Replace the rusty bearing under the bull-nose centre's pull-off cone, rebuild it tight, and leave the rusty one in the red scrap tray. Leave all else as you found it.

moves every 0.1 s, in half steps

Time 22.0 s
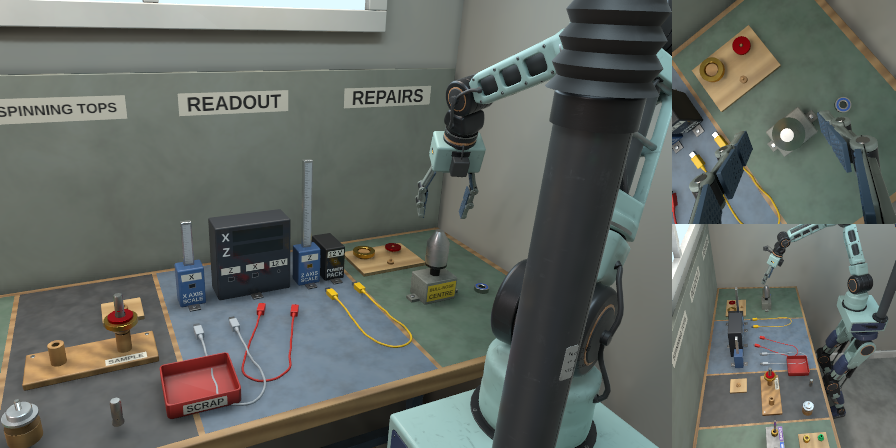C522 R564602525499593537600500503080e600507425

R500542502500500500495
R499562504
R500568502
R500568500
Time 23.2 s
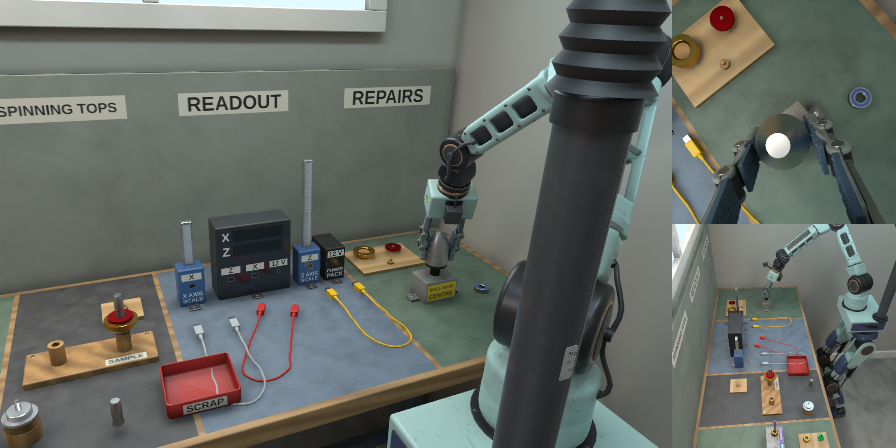C522 R564628526498593536600500503049e600514436

R502496500499500504500
R502490500499500506500
R502480500501500506500
R502472500
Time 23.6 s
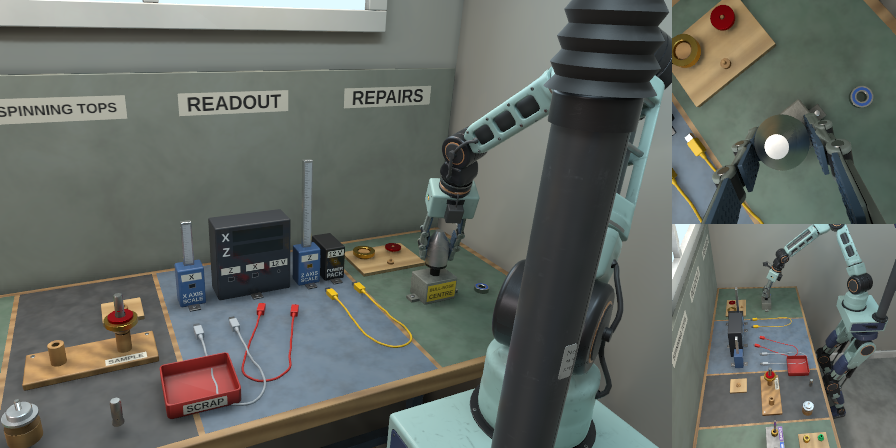C522 R564627526497593535600502503049e601514435

R500464500
R500476500
R500486500501500496500
R500488500501500494500
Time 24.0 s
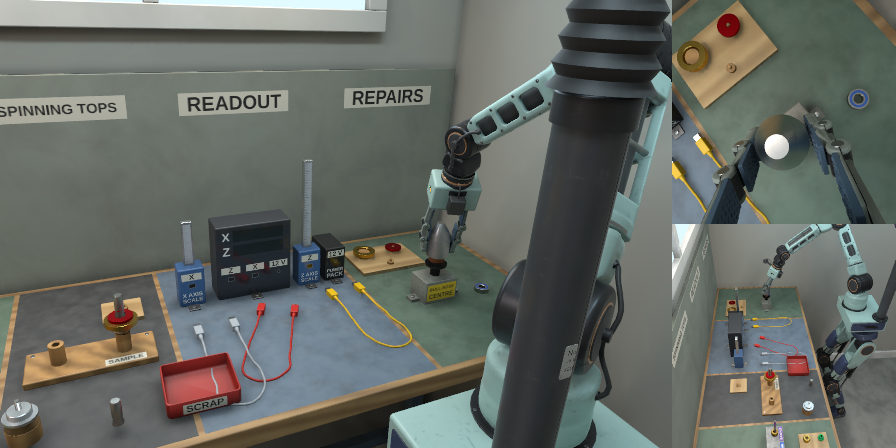C522 R564622526496593536600502503049e602512433

R500492500499500494500
hold
hold
R500482500
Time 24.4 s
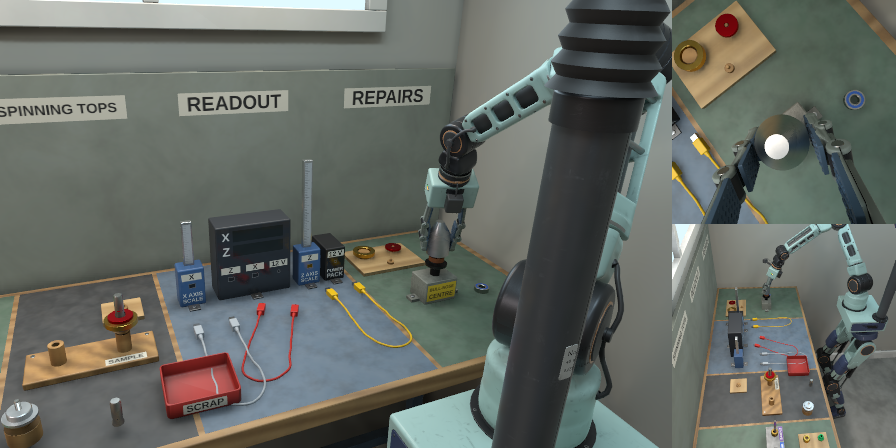C522 R564622526499593536600500503049e600512433

R500464500
R500452498
R500454492502498500500
R488466465
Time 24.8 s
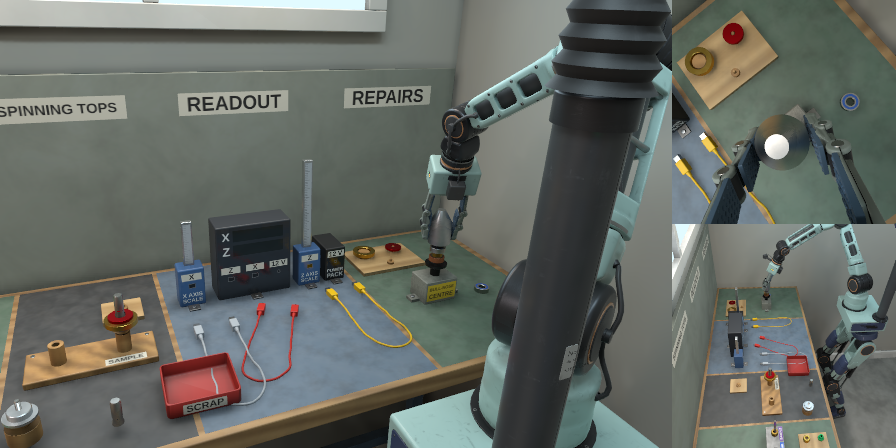C522 R564614525499593536600500504049e600509429

R480476435500498500500
R474492412498496500500
R472510403
R476544414498496500500
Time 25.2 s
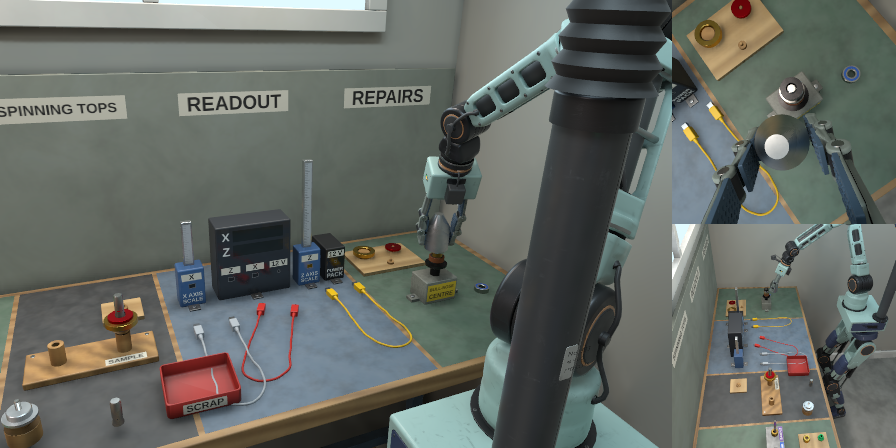C522 R559612508498593536600500506049e595501416

R482572435496494499500
R489594461
R494602480498496500500
R496598491498496500500e489532571
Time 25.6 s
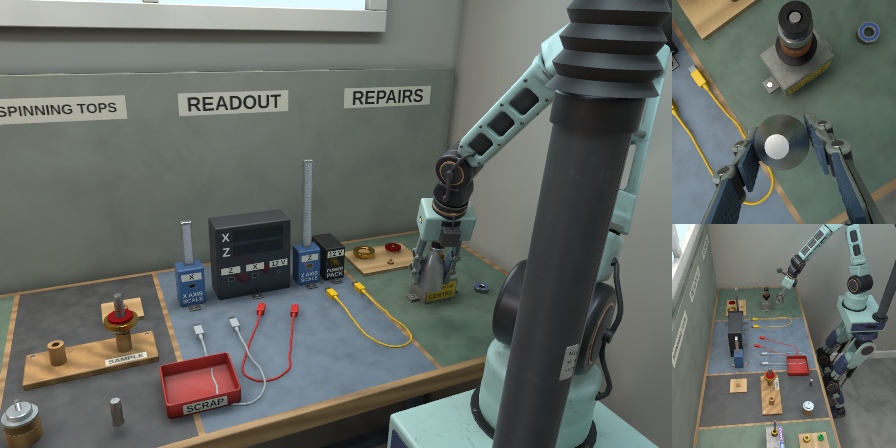C522 R556632499497594535600500510049e591502423

R497588493498496500500
R500566498
R500544498500498500500
R500524498
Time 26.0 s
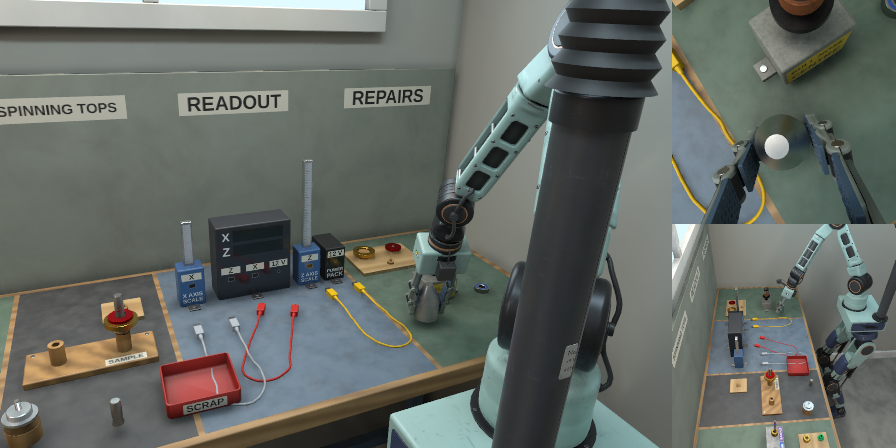C522 R556647498496594534599500512049e588508434

R502514498
R500506500
hold
hold
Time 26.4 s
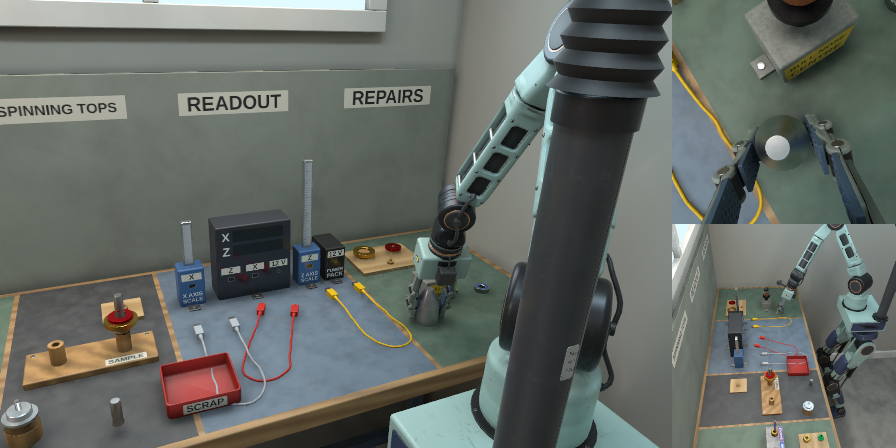C522 R556649498495594534599501512049e587509436

R500500500
R500502500500500498520
R500500500
hold
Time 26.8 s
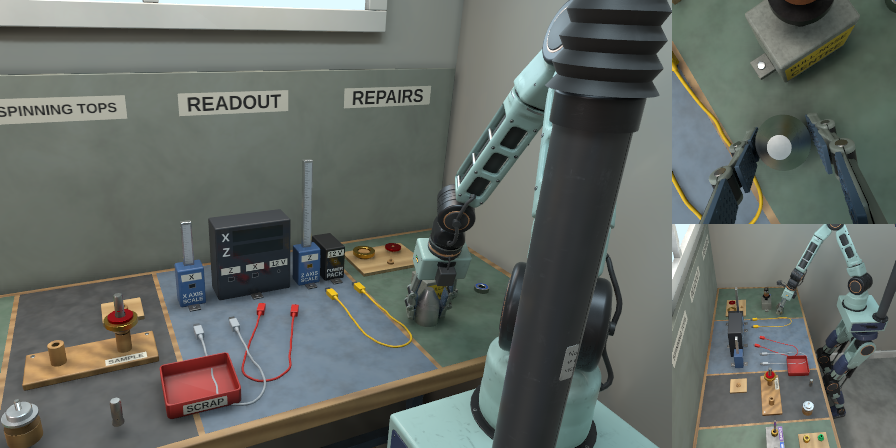C522 R556649498496594534599500512060e587509436

hold
R500500500
hold
hold
R500482500498506502500
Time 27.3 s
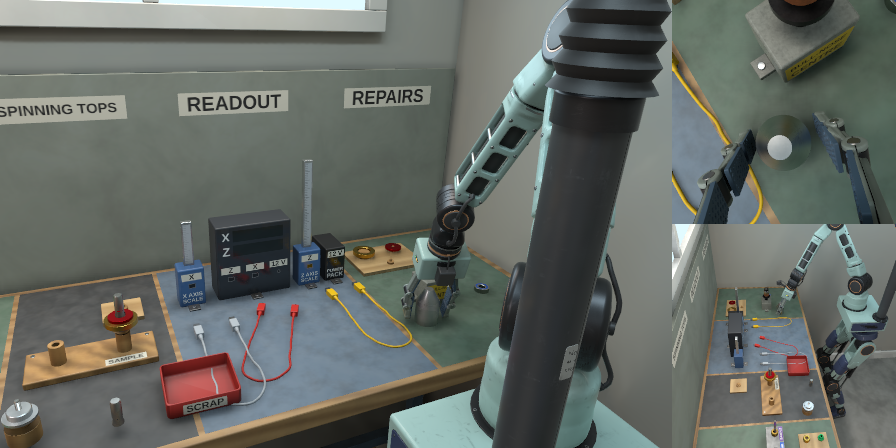C522 R556649498496594534599500512070e587509436

R500460500497514504500
R500436500497526507500
R502416500494538511500
R500402500491546513500
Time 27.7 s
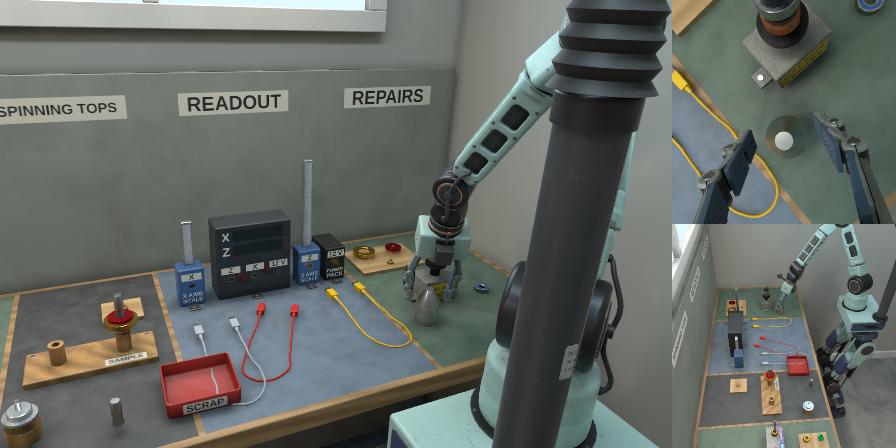C522 R556636498498595532600505493069e589504426

R500396498489548514500
R500394502489550514500
R501392506491552515500e501482451
R502394513491552515500e518494471
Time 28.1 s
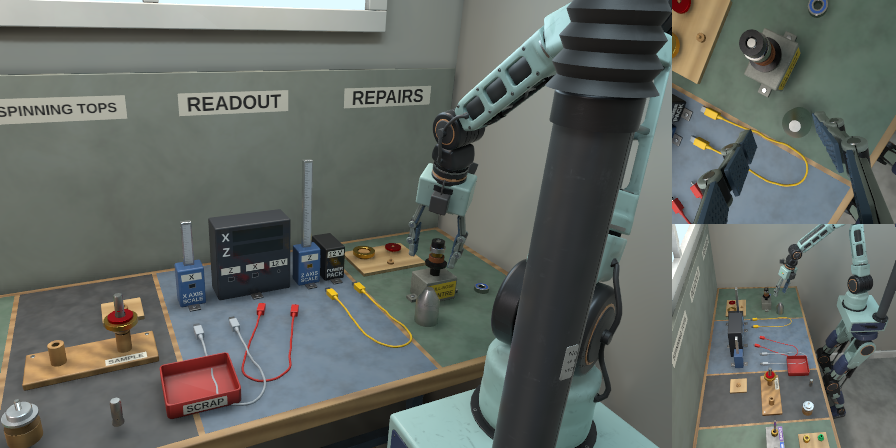C522 R556613499499597526589513457069e589498413

R506398522489554514492e530506491
R512400535490556512500e536516515
R514404545490556510486e536524533
R520412557490554508500e519524548
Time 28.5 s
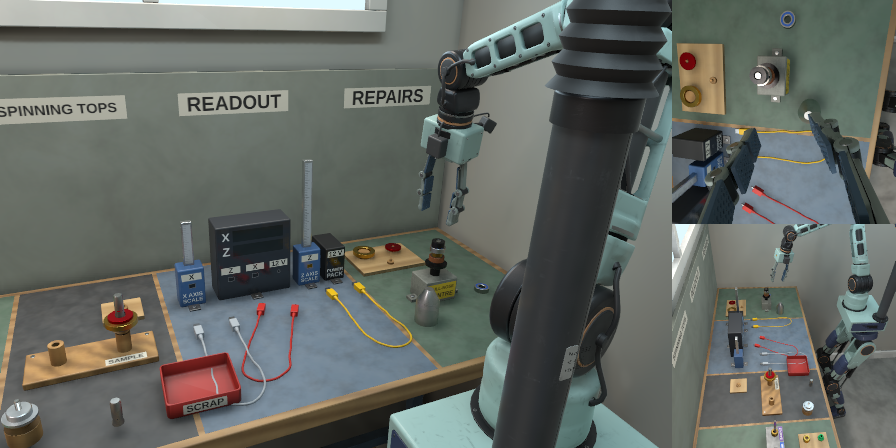C522 R558591505499598519563516424056e596501415

R522420567490556508494e501526559
R523436574490564508500e490532573
R524460576488576508500e484540583
R521512563489582506500e483542578
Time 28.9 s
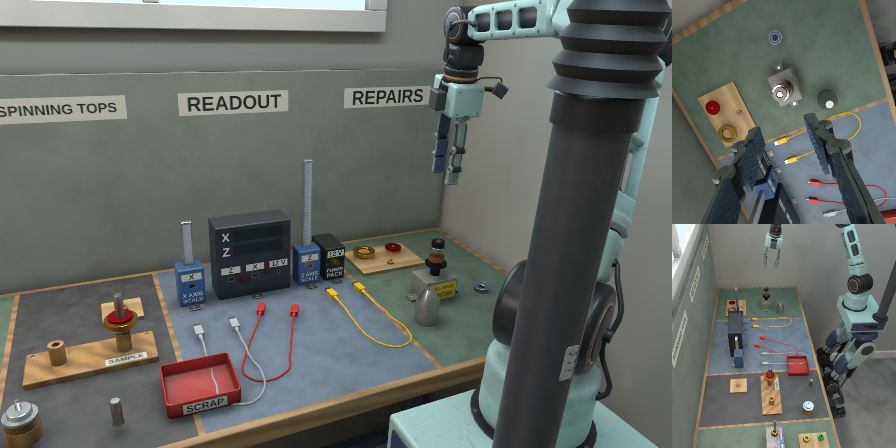C522 R562577520499599511521511403050e595507430

R514562545489582504500
R508594524491572502500
R504602509494560501500
R502598500494550501500
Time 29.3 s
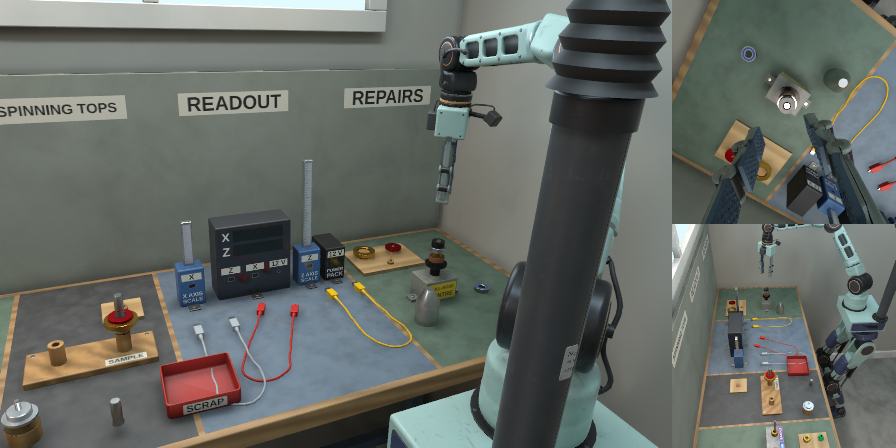C522 R564594526501600503467503406050e593515441

R500586500494542501500
R500564500496532501500
R500540500498520502500
R500518498500508500500
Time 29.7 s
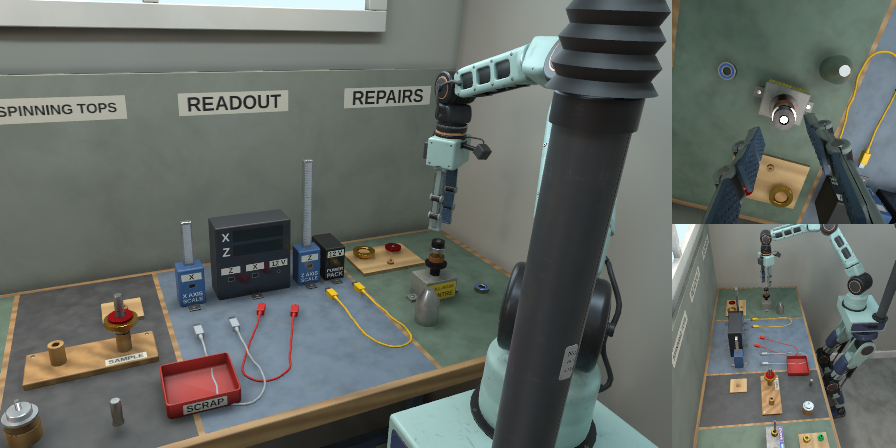C522 R564609526500600499445499416050e592518445

R500506500
hold
R500498500500500500500
R500502500
R500520500
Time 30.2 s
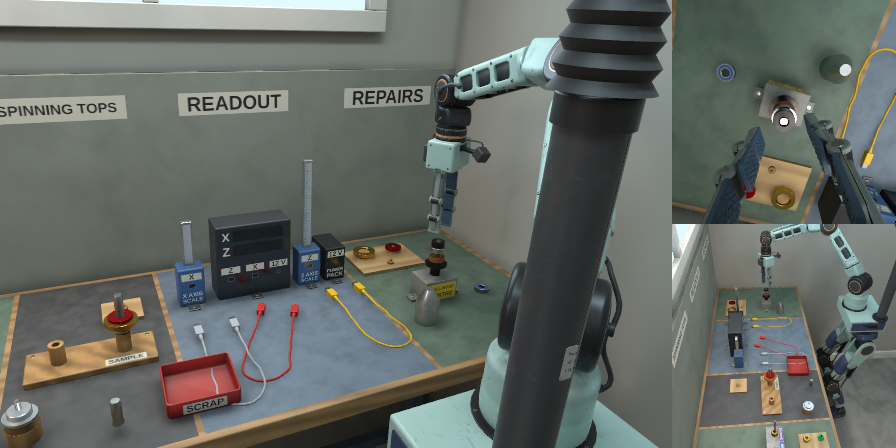C522 R564609526500600500444500417050e592518445

R500538498
R500546498
R500540500500500500468
R502524500
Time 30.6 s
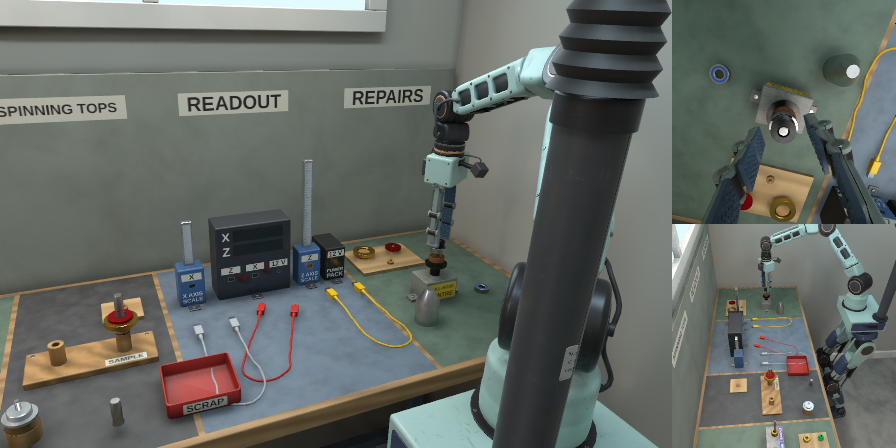C522 R564618525500600499444500417049e593521447

hold
R500502500
R500500500
hold
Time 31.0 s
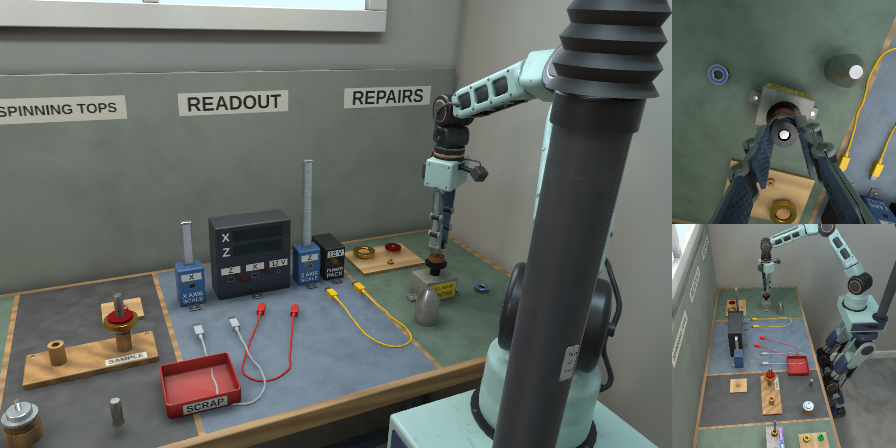C522 R564619525500600499444500417029e593521447

hold
hold
hold
R500500500500484500500
R500500500500462500500
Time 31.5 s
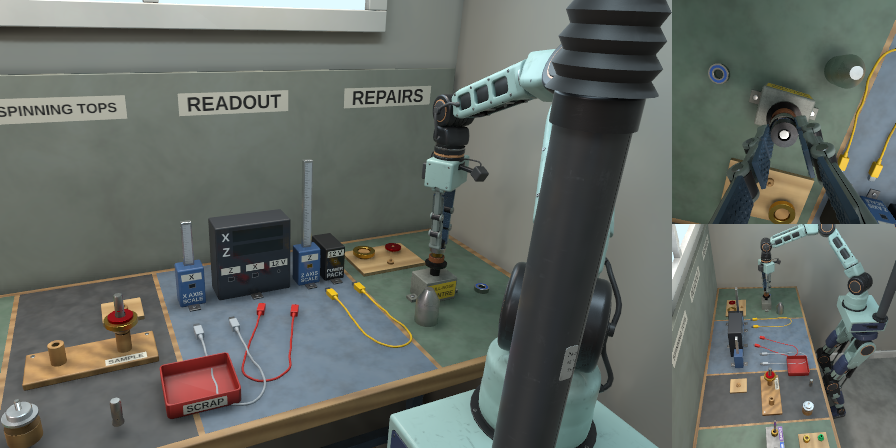C522 R564619525500600499448500415029e593521447

R500500500500430500500e524512503
R500500500500402500500
R500500500500390502500
R500500500500386502500
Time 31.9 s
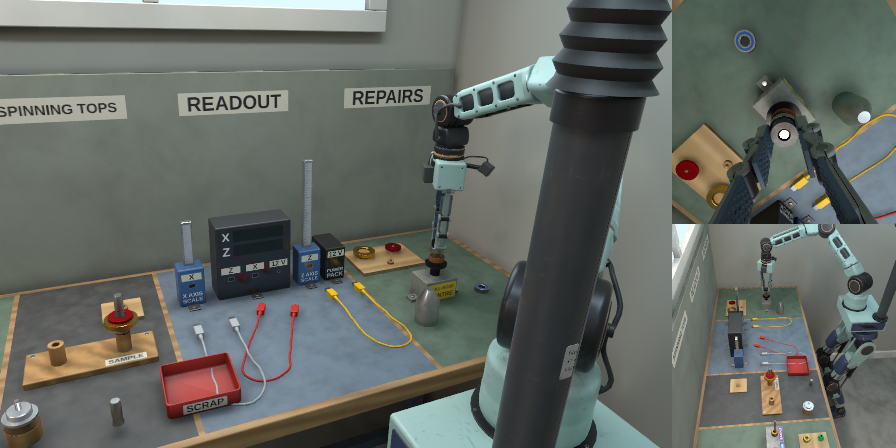C522 R564619526500600500510500400029e598524448

R500500500500388500500
R498500498500390500500
R500500498500390500500e529528508
R500500498498388500500
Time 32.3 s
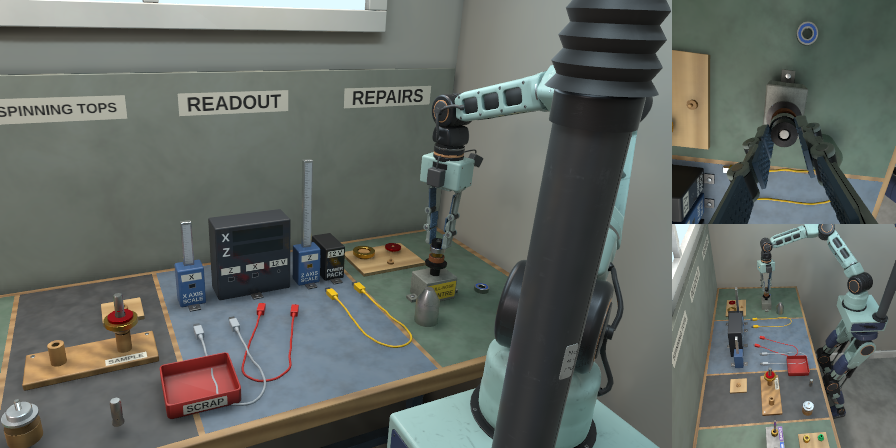C522 R564619526500600500580500441029e604529449

R500500498498388502500
R500502498498388500500
R501502496500388500500
R501502496500388500500
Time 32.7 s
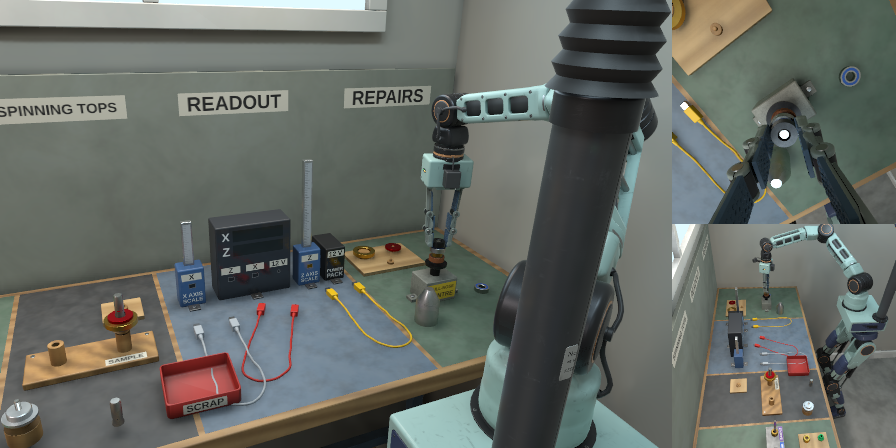C522 R564619526500600501598500521029e609535451

R501502496498390500500e521532508
R503502496498388500500
R503502496498390500500
R503502496498388500500
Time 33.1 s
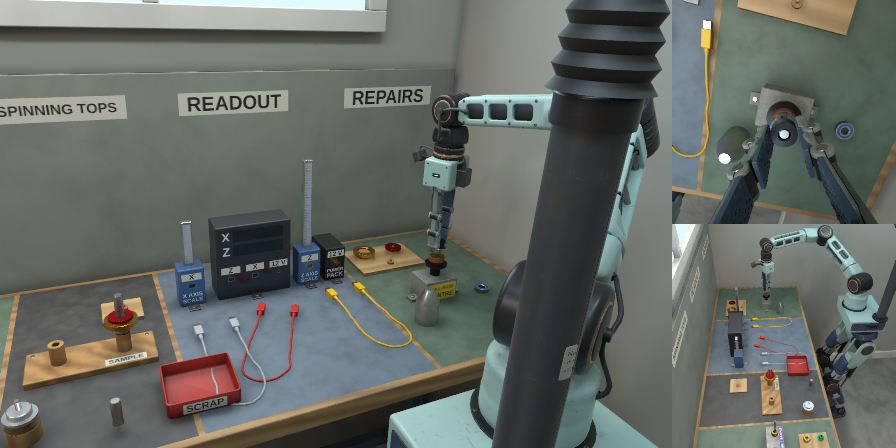C522 R564619526500600500551500586029e613541452

R503502496498388500500
R505502497498388500500
R505502497498390500500e513530507
R505502497500388500500
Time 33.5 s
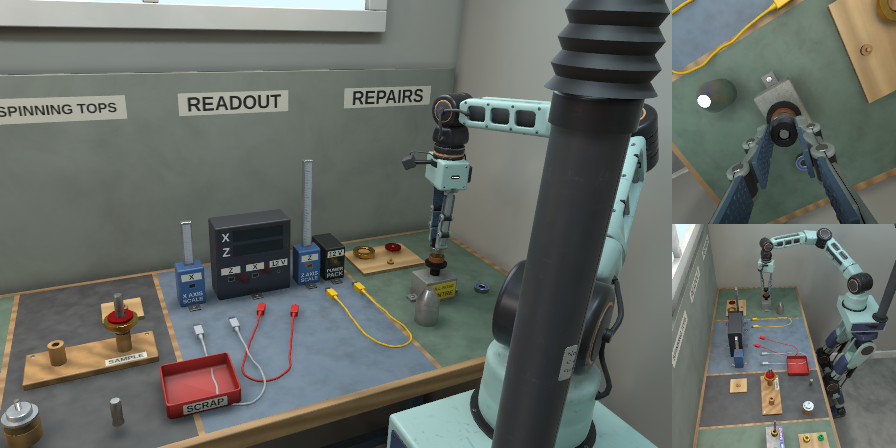C522 R564619526500600500470500595029e616546454

R505502497500388500500
R505502497498390498500
R504502499500388498500
R504502499500388500500e509526506
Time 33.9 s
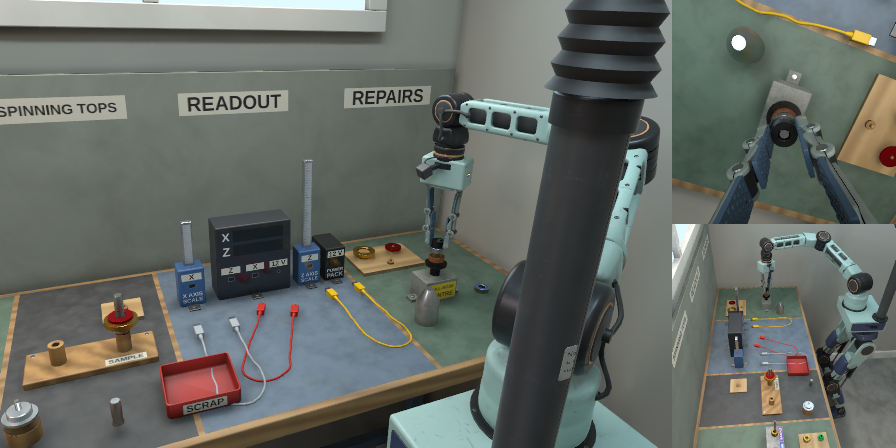C522 R564619525500600500409499541029e617551454

R504502499498390500500
R504502499498394500510
R504502499500430500508
R502502500500476500500
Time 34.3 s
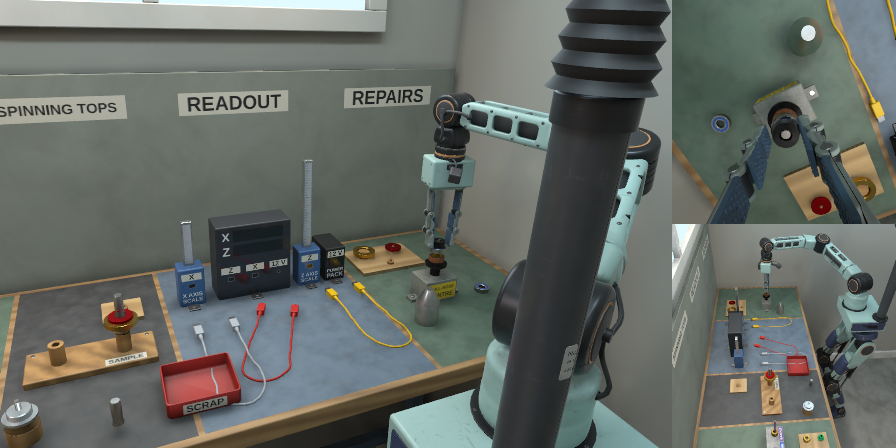C522 R565619525500600500404500472038e619555455

R498500500500538500500
R498500500500586500500e496490499
R500500500500608500500
R500500500500610500500
